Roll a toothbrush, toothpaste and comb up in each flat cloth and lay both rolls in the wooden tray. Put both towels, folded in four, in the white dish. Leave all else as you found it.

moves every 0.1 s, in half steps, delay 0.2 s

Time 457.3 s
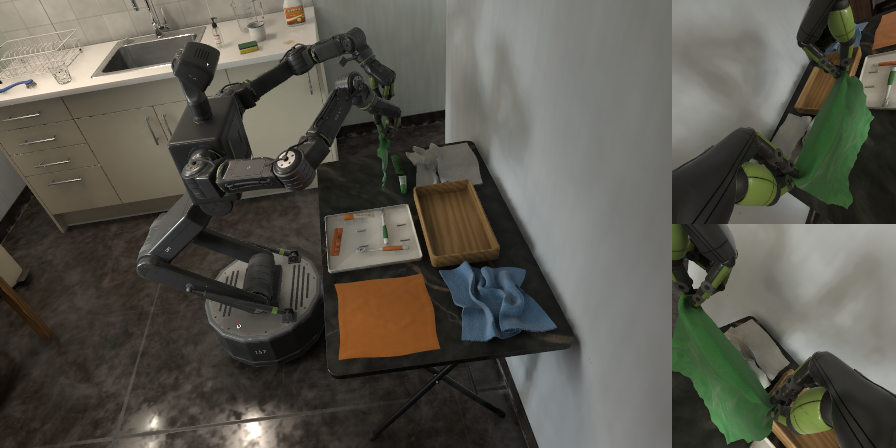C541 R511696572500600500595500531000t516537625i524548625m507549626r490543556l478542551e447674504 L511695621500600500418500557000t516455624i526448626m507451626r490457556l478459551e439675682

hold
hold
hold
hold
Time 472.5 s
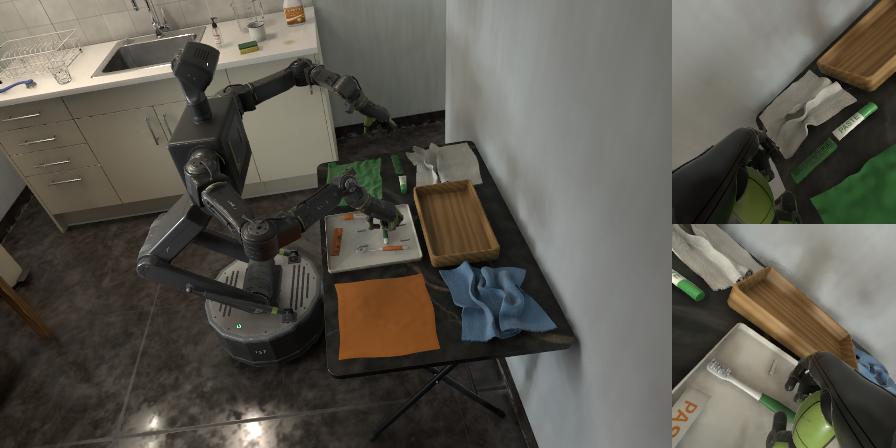C541 R502752524500600500600500501016t518525606i517568608m506544575r490540566l479539559e422699469 L506728619499600500400499508023t516479606i517427608m506457574r490460566l478461560e438688685

R497524506e503504503
R497520506
R499510504
hold
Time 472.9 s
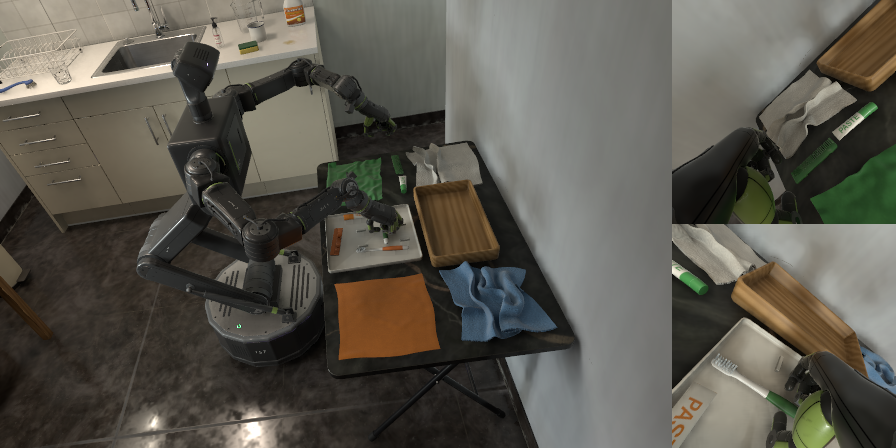C541 R502757524500600500600500501016t518525606i517568608m506544575r490540566l479539559e423700469 L506728619499600500400499508023t516479606i517427608m506457574r490460566l478461560e438688685

hold
Rt500505500i500495500
hold
Ri501495500
Rt500502500i501495500
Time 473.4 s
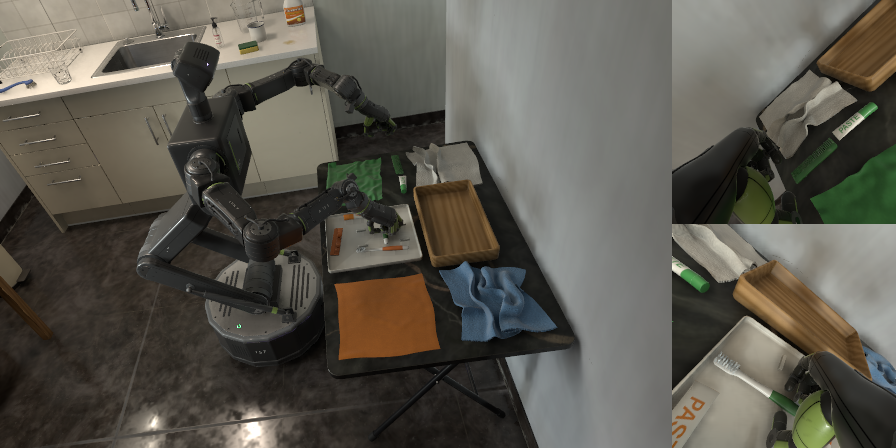C541 R502758525500600500600500501011t518528606i517565608m506544575r490540566l479539559e423701469 L506728619500600500400499508023t516479606i517427608m506457574r490460566l478461560e438688685

Rt500501500i501495500
Rt500502500i500495500
Rt500503500i500495500
Rt500504500i500495500
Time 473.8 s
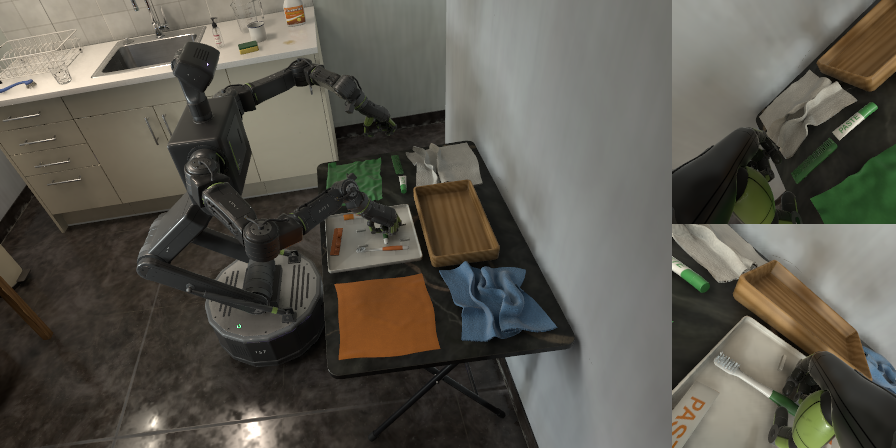C541 R502758525500600500600500501006t518531606i518559608m506544575r490540566l479539559e423701469 L506728619500600500400499508023t516479606i517427608m506457574r490460566l478461560e438688685

Rt500499500i500499500
R497498500t500501498i500498498m500500499r500500499
Rt501504497i501496496m500500497r500500497l501501498
Rt501506497i501494496
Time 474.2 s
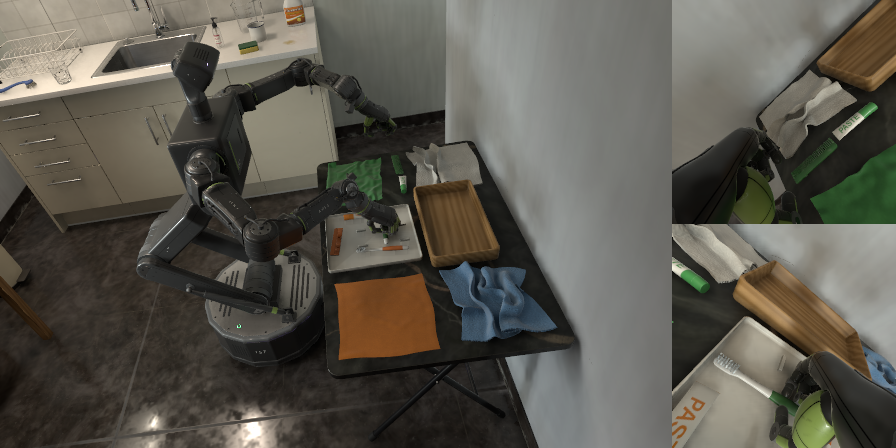C541 R502757525500600500600500501004t517531607i518558608m506543575r490540566l479539559e423701469 L506728619500600500400499508023t516479606i517427608m506457574r490460566l478461560e438688685

Ri501495498m500500497r500500497l501501497
Rt500505498i501494498m500500497r500500497
Rm500500497r500500497l500500498
Rm500500497r500500497l500500498
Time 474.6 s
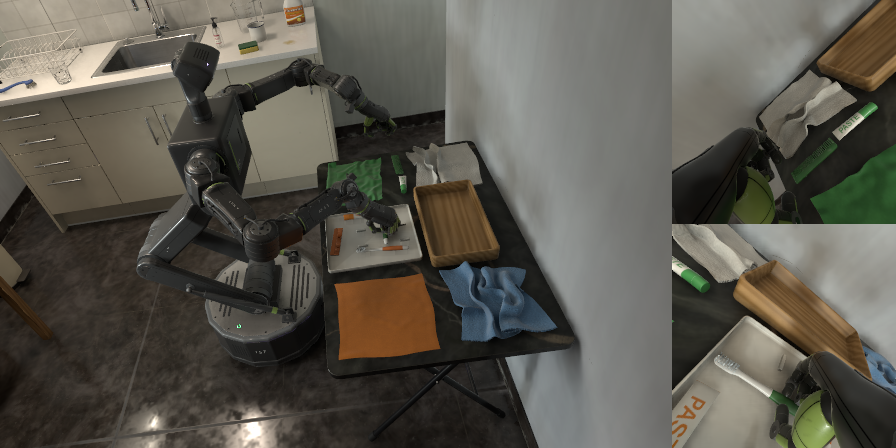C541 R502757525500600500600500501002t518534606i518557608m506544571r490540563l479540556e423701469 L506728619500600500400499508023t516479606i517427608m506457574r490460566l478461560e438688685

Rm500500497r500500497l500500498
hold
Rm500500497r500501497l500501498
hold
R499488501m500500497l500501498
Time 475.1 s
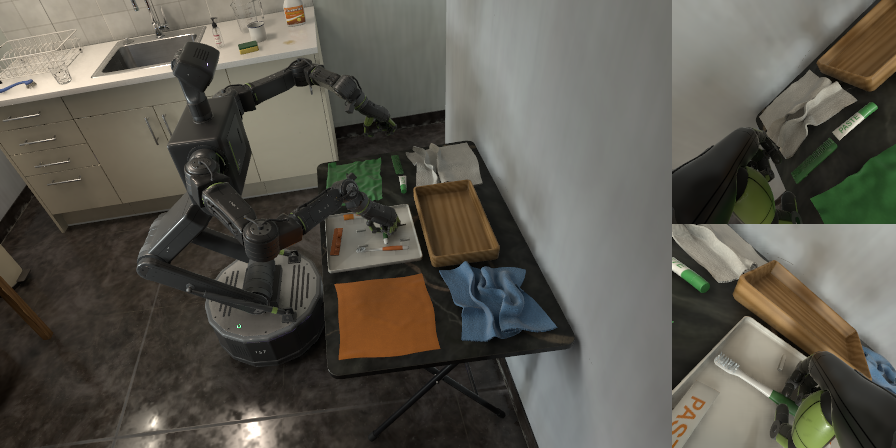C541 R502757525500600500600500501002t518534606i518557608m506544567r490540559l479540554e423701469 L506728619500600500400499508023t516479606i517427608m506457574r490460566l478461560e438688685

R499480501
R500476500i501493496m500501498r499501499l500501499
R499476499
R497478500
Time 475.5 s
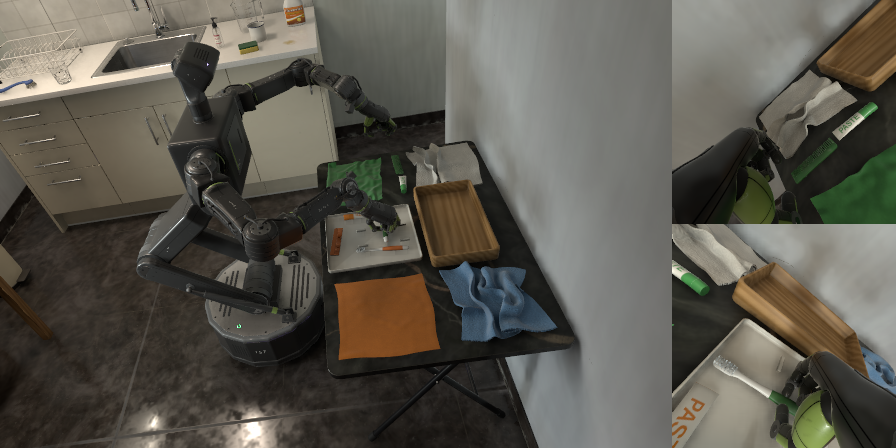C541 R502755525500600500600500501002t518534606i518557608m506544564r491541557l478541552e423700469 L506728619499600500400499508023t516479606i517427608m506457574r490460566l478461560e438688685

R497480503r500502499
R495480511
R489480523
R481480537
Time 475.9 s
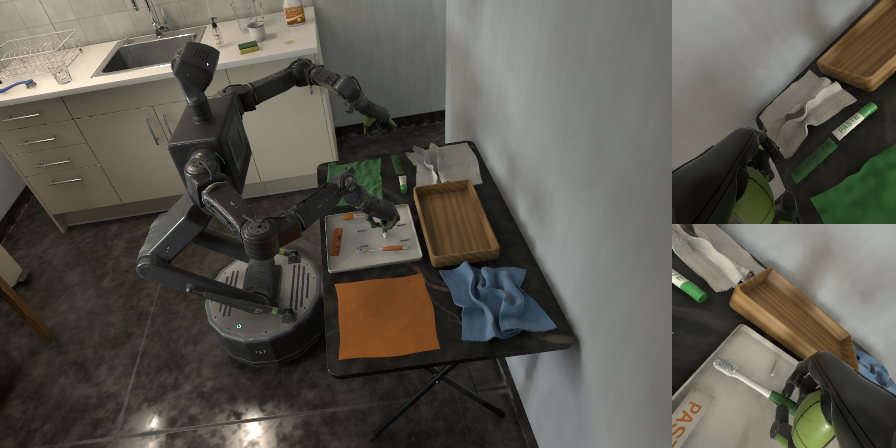C541 R502751525500600500600500501002t518534606i518557608m506545563r490542556l478542551e423698469 L506728619500600500400499508023t516479606i517427608m506457574r490460566l478461560e438688685

R475480553
R468482566
R465484575e532496530
R463486578e535492533
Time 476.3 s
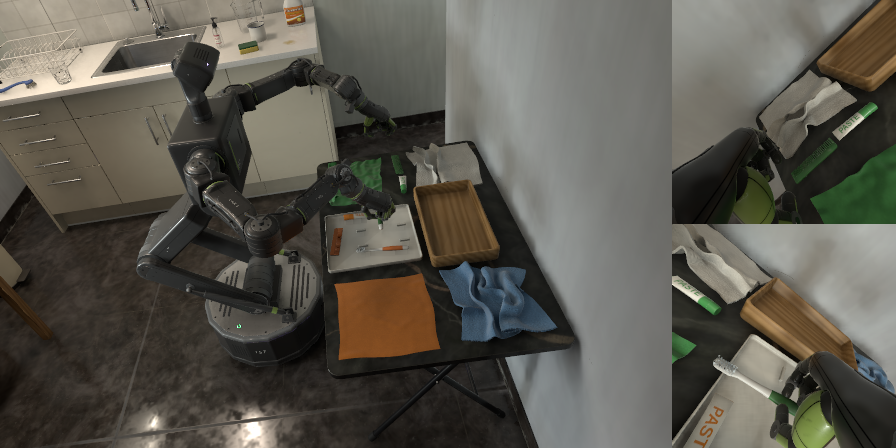C541 R497747534500600500600500501002t518534606i518557608m506545563r490543556l478542551e426698472 L506728619500600500400499508023t516479606i517427608m506457574r490460566l478461560e438688685

R461488579
R464490573
R467490570
R468496566500500503500
